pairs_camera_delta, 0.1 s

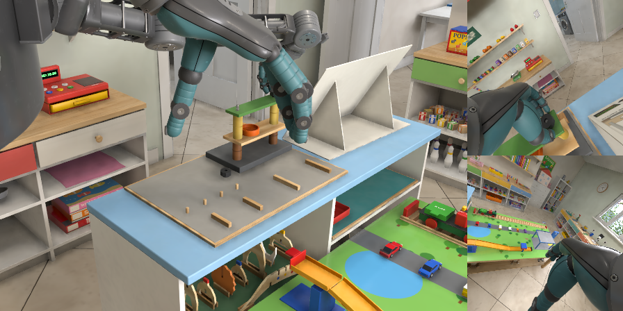R 1 -31 508, -1 90 44, 100 -3 7, 96, tips 15 -12 123, 21 106 124, 4 106 125, -13 107 122. L 118 -185 1480, -1 89 45, 69 34 -64, 34, tips 15 -22 125, 24 -71 125, 6 -71 125, -10 -40 66. Base. Camera 682, 1 -90 -44

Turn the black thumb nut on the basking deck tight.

R: position x=+0 y=+0 z=+0 | L: position x=+1 y=+0 z=+0 rotation rx=-0.1 ry=+0.5 rz=+0.3 grip=-1 thumb thumb_x=+0 thumb_y=-2 thumb_z=+0 index index_x=+0 index_y=+1 index_z=+0 middle middle_x=+0 middle_y=+2 middle_z=+0 ring ring_x=+0 ring_y=+0 ring_z=+0
